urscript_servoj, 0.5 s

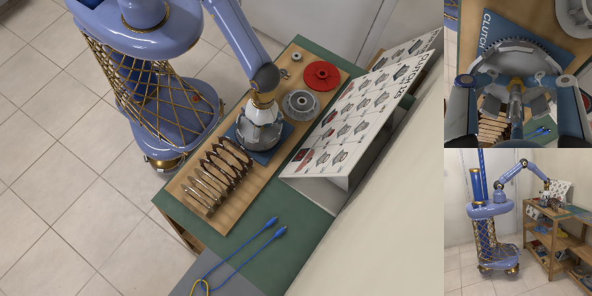R joints 8 47 -1 85 0 48 -3, 592 -83 863, 1 -1 -100, 100 -10 1, 25, tips 0 -23 131, 15 9 131, -20 9 132. Torso joints 538. Base. Camera 858 -518 1838, -29 29 -91, 78 63 -5
servoj([0.1419, 0.8144, -0.0114, 1.4866, -0.0034, 0.8302, -0.0506])
rq_move(210)
set_thumb([0.000, -0.023, 0.131])
set_index([0.015, 0.009, 0.131])
set_middle([-0.020, 0.009, 0.132])
set_torso([0.538])
set_base([0.000, 0.000, 0.0000])

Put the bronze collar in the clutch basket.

servoj([0.1412, 0.7972, -0.0117, 1.4882, -0.0037, 0.8441, -0.0502])
rq_move(204)
set_thumb([0.000, -0.025, 0.132])
set_index([0.016, 0.009, 0.131])
set_middle([-0.021, 0.009, 0.132])
